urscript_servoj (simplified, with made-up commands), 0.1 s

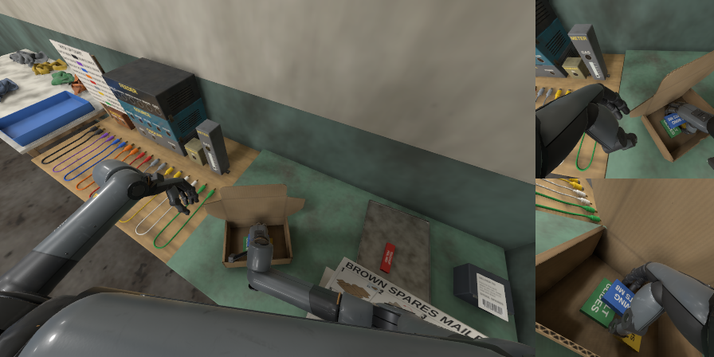R joints 12 11 -75 79 -24 -60 79, 385 85 811, 0 -1 -100, 98 18 0, 71, tips 17 5 123, 28 94 125, 6 91 125, -16 89 121. L joints -20 53 3 130 62 -71 38, 401 297 1040, -29 -44 -85, -94 -4 34, 38, tips 17 -20 123, 26 -74 125, 6 -74 124, -15 -74 121. Torso joints 843. Base. Camera 124 9 1590, 60 7 -80, 12 -99 0
right: servoj([0.2050, 0.1861, -1.3050, 1.3737, -0.4170, -1.0397, 1.3869])
right: rq_move(65)
right: set_thumb([0.017, 0.005, 0.123])
right: set_index([0.028, 0.094, 0.125])
right: set_middle([0.006, 0.091, 0.125])
right: set_ring([-0.016, 0.089, 0.121])
left: servoj([-0.3573, 0.9247, 0.0519, 2.2668, 1.0814, -1.2459, 0.6594])
left: rq_move(154)
left: set_thumb([0.017, -0.020, 0.123])
left: set_index([0.026, -0.074, 0.125])
left: set_middle([0.006, -0.074, 0.124])
left: set_ring([-0.015, -0.074, 0.121])
set_torso([0.843])
set_base([0.000, 0.000, 0.0000])

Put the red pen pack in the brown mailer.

right: servoj([0.2042, 0.1882, -1.3044, 1.3759, -0.4173, -1.0393, 1.3865])
right: rq_move(75)
right: set_thumb([0.017, 0.004, 0.123])
right: set_index([0.028, 0.089, 0.125])
right: set_middle([0.006, 0.089, 0.125])
left: rq_move(153)
left: set_thumb([0.017, -0.019, 0.124])
left: set_index([0.026, -0.073, 0.125])
set_base([0.000, 0.000, -0.0001])
